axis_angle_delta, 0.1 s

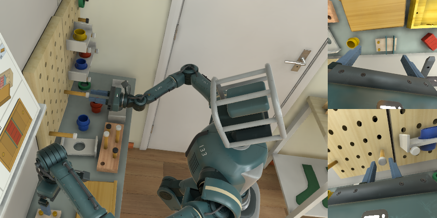R 626 -152 195, 96 27 2, 27 -96 0, 35. L 511 328 243, 0 0 -100, 0 100 0, 110. Base. Camera 228 693 1133, 6 -69 -72, -94 -28 18

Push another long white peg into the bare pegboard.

right position: -0.8 -0.2 0.1; rotation: -0.04 -0.42 -0.91 0.1
left position: 0.0 0.0 0.0
base: 0.0 0.0 0.0
